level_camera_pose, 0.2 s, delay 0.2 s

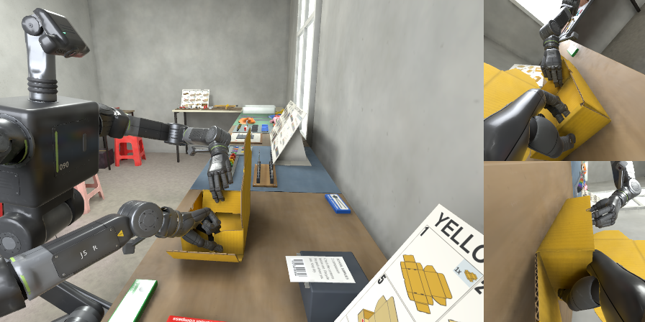R -58 398 615, 73 68 -1, 11 -12 99, 0, tips 12 41 123, 21 52 125, 6 53 124, -10 43 56, -22 42 51. L -67 366 846, 22 94 -25, 12 23 97, 25, tips 15 -28 124, 24 -68 126, 6 -66 125, -10 -40 64, -21 -39 58. Base. Camera 421, 0 28 96, 100 0 0
R486600404573568499511488599000t500500500i500500500m500500500r500500500l500500500 L483591462522594475512523597025t500500500i500500500m500500500r500500500l500500500 B500500500

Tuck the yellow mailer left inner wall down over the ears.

R486602403573568499511489599000t509534482i498481491m499484491r500499500l501500501 L483594462524594477512521597004t501488497i499509498m500505499r500499497l501499497
